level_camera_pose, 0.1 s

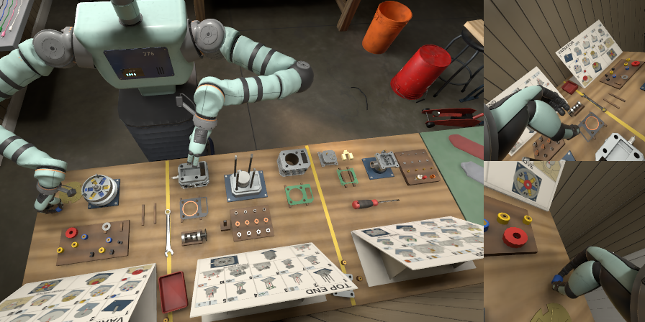R -629 927 251, 0 100 0, -73 -1 -68, 3, tips 12 27 104, 13 48 106, 6 37 57. L -120 686 355, -26 97 1, 3 0 100, 30, tips 13 -18 105, 18 -61 105, 4 -60 105. Base. Camera 965, 4 89 44, 100 -5 0
R343732313500600500427499432003t500500500i500500500m500500500 L470671339474597501503500600030t500500500i500500500m500500500 B500500500

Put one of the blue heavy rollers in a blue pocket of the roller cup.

R351725317500600499448499415000t501514495i502487495m500500499 L470671339474596501503500600030m500499500
